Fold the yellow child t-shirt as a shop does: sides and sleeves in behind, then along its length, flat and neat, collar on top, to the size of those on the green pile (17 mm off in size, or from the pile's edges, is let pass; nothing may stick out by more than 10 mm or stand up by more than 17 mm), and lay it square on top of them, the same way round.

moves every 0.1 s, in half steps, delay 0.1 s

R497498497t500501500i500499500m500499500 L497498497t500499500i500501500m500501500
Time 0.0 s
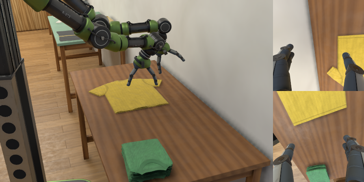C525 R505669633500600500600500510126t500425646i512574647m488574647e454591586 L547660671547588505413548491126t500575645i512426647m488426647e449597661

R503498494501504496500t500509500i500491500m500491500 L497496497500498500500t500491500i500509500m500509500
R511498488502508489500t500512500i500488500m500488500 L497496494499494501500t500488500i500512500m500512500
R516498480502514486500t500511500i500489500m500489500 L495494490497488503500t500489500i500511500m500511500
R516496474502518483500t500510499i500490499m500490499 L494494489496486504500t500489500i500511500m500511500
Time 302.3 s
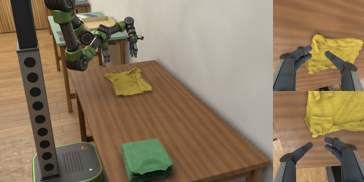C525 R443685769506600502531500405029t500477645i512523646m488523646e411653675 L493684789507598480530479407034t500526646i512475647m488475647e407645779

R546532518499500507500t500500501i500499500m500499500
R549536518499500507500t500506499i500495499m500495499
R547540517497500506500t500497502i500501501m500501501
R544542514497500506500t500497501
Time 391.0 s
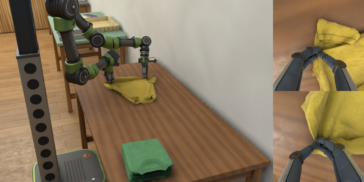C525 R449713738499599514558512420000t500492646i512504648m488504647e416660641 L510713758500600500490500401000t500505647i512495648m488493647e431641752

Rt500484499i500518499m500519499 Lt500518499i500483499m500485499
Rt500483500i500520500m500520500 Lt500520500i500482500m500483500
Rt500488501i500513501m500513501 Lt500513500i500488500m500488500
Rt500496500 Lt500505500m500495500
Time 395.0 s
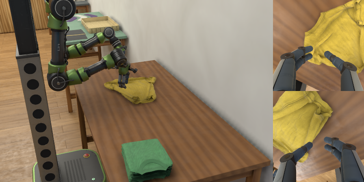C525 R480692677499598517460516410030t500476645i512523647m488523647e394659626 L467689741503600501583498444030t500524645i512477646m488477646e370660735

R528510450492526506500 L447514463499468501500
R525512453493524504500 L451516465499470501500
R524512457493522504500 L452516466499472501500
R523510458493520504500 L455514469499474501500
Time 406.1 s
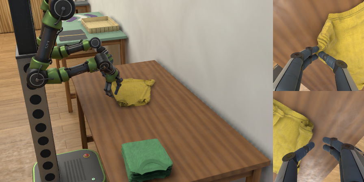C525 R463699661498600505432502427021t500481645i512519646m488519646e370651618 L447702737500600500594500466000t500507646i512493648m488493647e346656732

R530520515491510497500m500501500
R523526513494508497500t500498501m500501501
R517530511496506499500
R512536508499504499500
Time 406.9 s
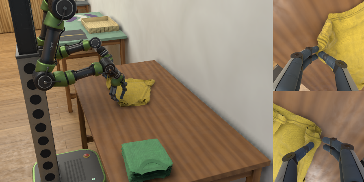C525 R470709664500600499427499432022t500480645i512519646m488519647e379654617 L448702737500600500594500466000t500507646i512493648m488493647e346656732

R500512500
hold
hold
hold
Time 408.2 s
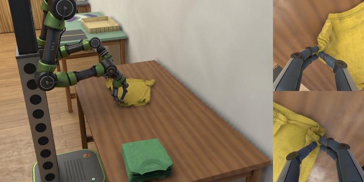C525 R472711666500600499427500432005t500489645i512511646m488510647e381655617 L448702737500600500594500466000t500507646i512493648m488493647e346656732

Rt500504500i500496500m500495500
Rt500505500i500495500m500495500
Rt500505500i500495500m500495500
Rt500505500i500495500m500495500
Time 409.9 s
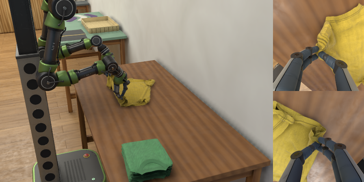C525 R474704666499600503428501431000t500495647i512507648m488500647e382656620 L450698738500600500594500466000t500506646i512493648m488493647e350657732

R514458500507496501500 L517474508
R517456502 L519474509
R518456501507496501500 L519474509
R520454502 L520474508
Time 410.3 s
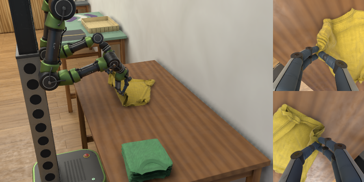C525 R476698666498600506429502430000t500495647i512507648m488500647e384656622 L452695739500600500594500466000t500506646i512493648m488493647e353658733

R520454502506496503500 L522472509
R521456504506496503500 L522472509
R521458504506496503500 L522474509
R521460504504496501500 L520476508
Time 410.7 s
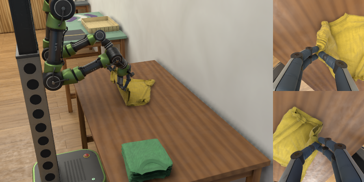C525 R479691667497600509430504428000t500495647i512507648m488500647e389658625 L456690741500600500594500466000t500506646i512493648m488493647e358659733

R520462502504496501500 L519478507
R517466502504496501500 L517480505
R516470504 L514482505
R511478502503498500500 L510486504
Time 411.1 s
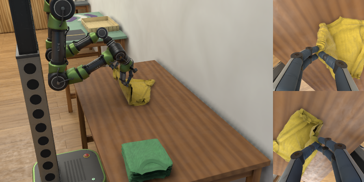C525 R483684667495599512432505427000t500495647i512507648m488500647e396659627 L460686742500600500594500466000t500506646i512493648m488493647e364660734

L506492503
L501496501
hold
hold
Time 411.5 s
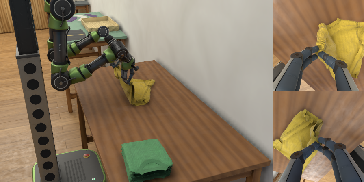C525 R484682668495599513433506426000t500495647i512507648m488500647e397660628 L461685743500600500594500466000t500506646i512493648m488493647e365660734

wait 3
R506490500501498499500 L506490503501500499500
R514480502501498496500 L513478507503502497500
R523470505 L522468509501502496500
R528466505500498494500 L527460512503502494500
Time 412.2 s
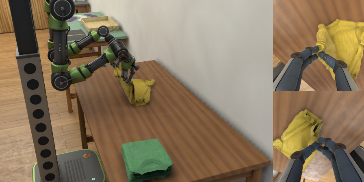C525 R486680668496599513433507426000t500495647i512507648m488500647e400660629 L462683743500600500594500466000t500506646i512493648m488493647e368660735

R533462506503498494500 L532456513503502494500
R536456506501496493500 L533450515503502494500
R540452507503496491500 L536446517501502493500
R541448509503496491500 L539442517501502493500
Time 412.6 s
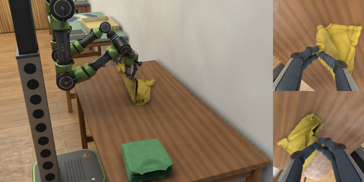C525 R491675669499599514434510425000t500495647i512507648m488500647e405660630 L467678745503600501594498465000t500506646i512493648m488493647e373661736

R546446510503496491500 L543440519503502491500
R547446511503496491500 L544438520503502491500
R550444511503496491500 L546438521503502491500
R550442511503496491500 L547436520503504491500
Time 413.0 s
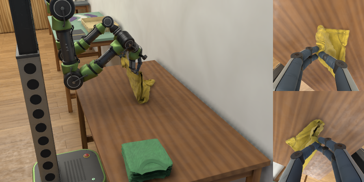C525 R499666671504599515437514424000t500495647i512507648m488500647e417660633 L475667749508600502593493464000t500507646i512493648m488493647e385660738

R553440511503496491500 L546436518504504493500
R551440513503496491500 L546436518504504493500
R551442513501496490500 L546438518504502493500
R548444513501496490500 L544440517503502491500
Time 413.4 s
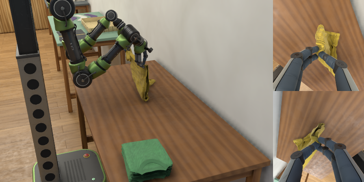C525 R507658673507598517439518423000t500495647i512507648m488500647e426659635 L482658752512599504592491462000t500507646i512493648m488493647e394659740

R546448513501496490500 L542444517503502491500
R544450511503496491500 L540448516503502491500
R540454510501496493500 L536452514503502494500
R537456510501496493500 L533456515503502494500
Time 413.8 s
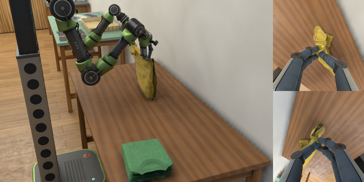C525 R516648675512598518442522421000t500495647i512507648m488500647e439656638 L491648755517598505591487460000t500507646i512493648m488493647e406655744

R533462509 L527460512503502494500
R526468508501498496500 L523466511
R517478505 L516476507
hold
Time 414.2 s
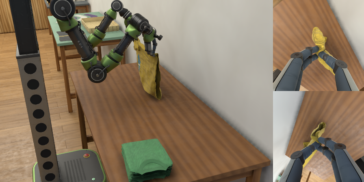C525 R521643677514597518444523420000t500495647i512507648m488500647e444654639 L495642757519598506590485460000t500507646i512493648m488493647e411653745

hold
hold
hold
hold
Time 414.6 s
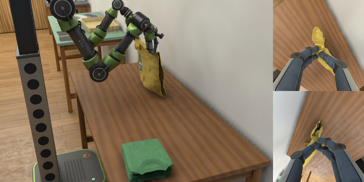C525 R522641677515597519444524420000t500495647i512507648m488500647e446653639 L496641757519598506590485459000t500507646i512493648m488493647e413652746

hold
hold
hold
hold
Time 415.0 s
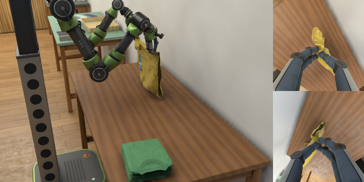C525 R522641677515597519444524420000t500495647i512507648m488500647e446653639 L496641757519598506590485459000t500507646i512493648m488493647e413652746

hold
hold
hold
hold
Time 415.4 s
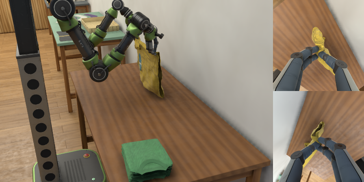C525 R522641677515597519444524420000t500495647i512507648m488500647e446653639 L496641757519598506590485459000t500507646i512493648m488493647e413652746

hold
hold
hold
hold
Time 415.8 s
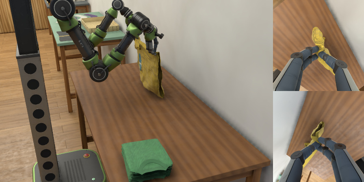C525 R522641677515597519444524420000t500495647i512507648m488500647e446653639 L496641757519598506590485459000t500507646i512493648m488493647e413652746

hold
hold
R494498497 L493498499
R490500496 L489500498500500503500
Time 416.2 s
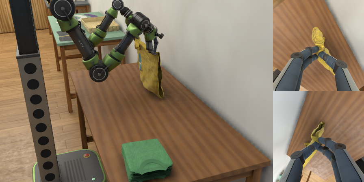C525 R522641677515597519444524420000t500495647i512507648m488500647e446653639 L496641757519598506590485459000t500507646i512493648m488493647e413652746

R486500495499498501500 L484502496
R481502493 L481502493499500504500
R479504494499498504500 L479504494499500504500
R474506492499500504500 L476506494497500506500
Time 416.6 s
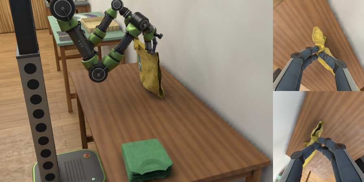C525 R520642677514597519445523420000t500495647i512507648m488500647e445654639 L494642756518598506590486459000t500507646i512493648m488493647e412653746

R471510490497500506500 L471510492499500507500
R467514488497500506500 L466514490499500507500
R460522487497500506500 L460522487499500507500
R453530486497500506500 L453528486497500509500
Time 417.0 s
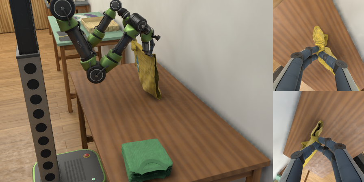C525 R516644675511598517444521420000t500495647i512507648m488500647e442655638 L490643755514599505591489459000t500507646i512493648m488493647e410654745

R447536483497498506500 L449536485497500509500
R444542480499498507500 L444542483497500509500
R441548481 L443548482497500509500
R441550481497500506500 L441550481497500509500
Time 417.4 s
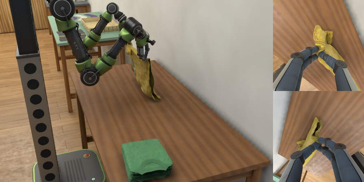C525 R508650672508598517444518419000t500495647i512507648m488500647e434657636 L482650752510599503591493460000t500506646i512493648m488493647e403656743

R443552482497500506500 L443550482497500509500
R446550482497500506500 L444550483496500507500
R450550483497500506500 L449548485497500506500
R453546483499498504500 L453546486497500506500
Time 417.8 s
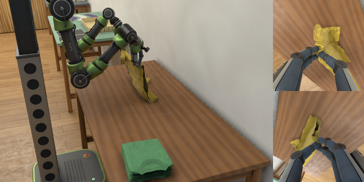C525 R499658670505599515444515419000t500495647i512507648m488500647e422660634 L473658749505600502591496460000t500506646i512493648m488493647e392659740

R459542486499498504500 L457544487499500507500
R461538486499498504500 L461540488
R466534490499500504500 L466536490499500504500
R471530492 L473530491499500504500
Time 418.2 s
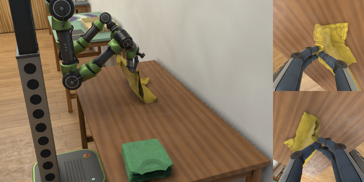C525 R492666667502599515444513418000t500495647i512507648m488500647e410661631 L465666747501600501592499460000t500506646i512493648m488493647e380660737

R480520495 L481518493
hold
hold
L497500500
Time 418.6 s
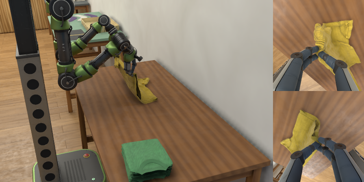C525 R489669666501599515444513418000t500495647i512507648m488500647e406660630 L463668746500600500592500460000t500506646i512493648m488493647e377661736

hold
hold
hold
B491500500
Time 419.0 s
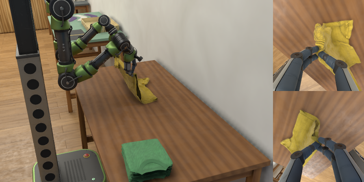C525 R489669666501599515444513418000t500495647i512507648m488500647e406660630 L463668746500600500592500460000t500506646i512493648m488493647e377661736

B477500500
R493496496500500500500 B466500500
B466500500
B477500500
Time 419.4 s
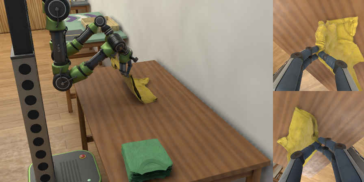C525 R480669663501599514444512418000t500495647i512507648m488500647e398660628 L454669743500600500592500460000t500506646i512493648m488493647e369661734

hold
hold
hold
hold
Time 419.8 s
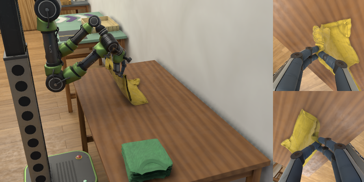C525 R477669662500599514444512418000t500495647i512507648m488500647e394660626 L451669742500600500592500460000t500506646i512493648m488493647e365661732

R491496497
hold
hold
hold
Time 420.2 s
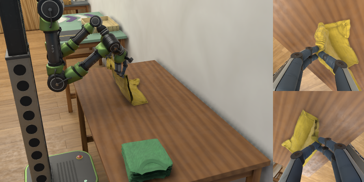C525 R476668662501599515444513418000t500495647i512507648m488500647e393660626 L450668742500600500592500460000t500506646i512493648m488493647e364661732

hold
hold
hold
hold
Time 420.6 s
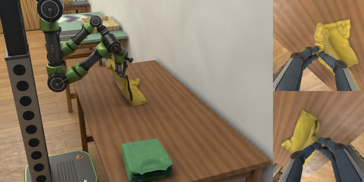C525 R477669662501599514444512418000t500495647i512507648m488500647e393660626 L451669742500600500592500460000t500506646i512493648m488493647e364661732

hold
hold
hold
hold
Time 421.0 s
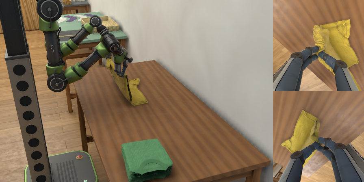C525 R476669662501599514444512418000t500495647i512507648m488500647e393660626 L450668742500600500592500460000t500506646i512493648m488493647e364661732

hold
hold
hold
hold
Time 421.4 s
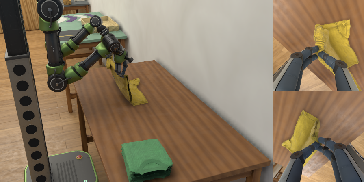C525 R476669662501599514444512418000t500495647i512507648m488500647e393660626 L450668742500600500592500460000t500506646i512493648m488493647e364661732

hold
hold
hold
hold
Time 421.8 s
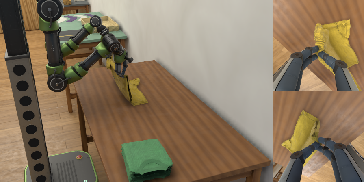C525 R476669662501599514444512418000t500495647i512507648m488500647e393660626 L450668742500600500592500460000t500506646i512493648m488493647e364661732

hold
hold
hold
R501500501 L501500501 B499500500
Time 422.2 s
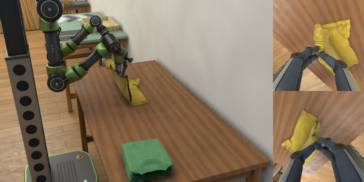C525 R476669662501599514444512418000t500495647i512507648m488500647e393660626 L450668742500600500592500460000t500506646i512493648m488493647e364661732

R506500503 L506500503 B496500500
R513498504 L513498504 B493500500
R517498505 L517498505 B490500500
R523496508 L523498508 B488500500
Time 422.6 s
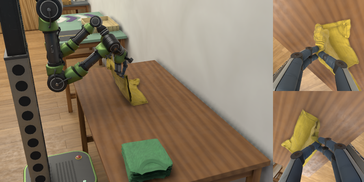C525 R476669662501599514444512418000t500495647i512507648m488500647e393661626 L450669742500600500592500460000t500506646i512493648m488493647e364661732

R527498509 L529498510 B486500500
R531498510 L531498510 B486500500
R534500510 L533498512 B486500500
R534500510 L533498512 B486500500
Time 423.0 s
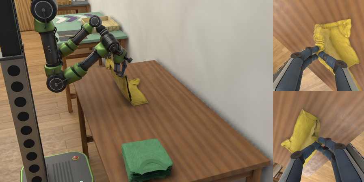C525 R475669662501599514444512418000t500495647i512507648m488500647e393661625 L449668741500600500592500460000t500506646i512493648m488493647e363660731

R533498509 L531498510 B487500500
R526498508 L527498509 B489500500
R520498505 L520500508 B491500500
R514500505 L516500507 B494500500
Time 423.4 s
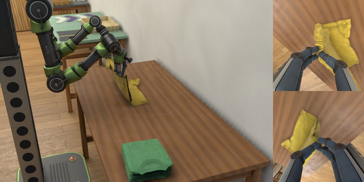C525 R476669662501599514444512418000t500495647i512507648m488500647e393660625 L450668742500600500592500460000t500506646i512493648m488493647e363660731

hold
R504498501
hold
hold
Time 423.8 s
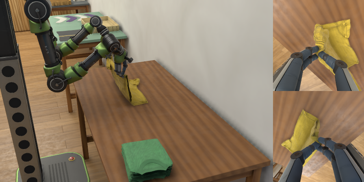C525 R476669662501599514444512418000t500495647i512507648m488500647e393660625 L450669742500600500592500460000t500506646i512493648m488493647e364659731

hold
hold
hold
hold
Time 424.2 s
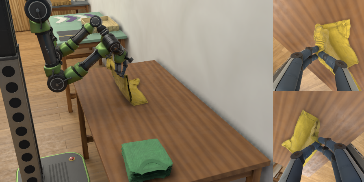C525 R476669662501599515444512418000t500495647i512507648m488500647e394660625 L450669742500600500592500460000t500506646i512493648m488493647e364659731

hold
R491506497 L491506497
R481514493 L483514495
R471524490499500501500 L474524492
R466528487500500503500 L467530491500502500500
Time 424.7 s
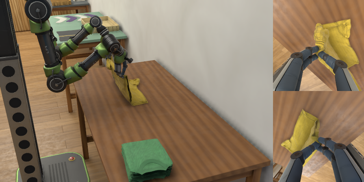C525 R475670662501599514444512418000t500495647i512507648m488500647e391660624 L449670741500600500592500460000t500506646i512493648m488493647e361660730

R460534487 L464536488
R459538486500498503500 L461538488
R454544484499498504500 L459542486
R451546484 L456544486500502500500
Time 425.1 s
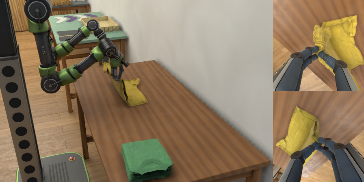C525 R470675660499599514444511418000t500495647i512507648m488500647e385661623 L444675740500600500591500459000t500506646i512493648m488493647e355660729

R449548485499500504500 L453548486
R447548483499498504500 L450548486
R446550482499498504500 L450550486500502500500
R447550480499498504500 L451550484
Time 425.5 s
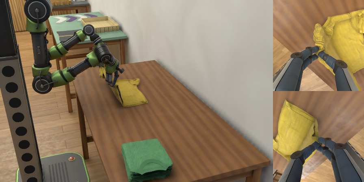C525 R462683657497599514444510418000t500495647i512507648m488500647e375660621 L437683738500600500591500458000t500506646i512493648m488493647e344660726

R449550482499500504500 L451550484
R450548483499500504500 L454550484500502500500
R451546484497500503500 L456546486
R454544484497500503500 L457544487
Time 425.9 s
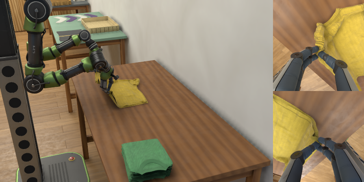C525 R453692654494599513444507417000t500495647i512507648m488500647e362658619 L429692735500600500590500457000t500506646i512493648m488493647e331659723

R459540486497500503500 L461540488
R463536487499500504500 L464536488
R467532488 L469532490
R473526491 L473526491500502500500
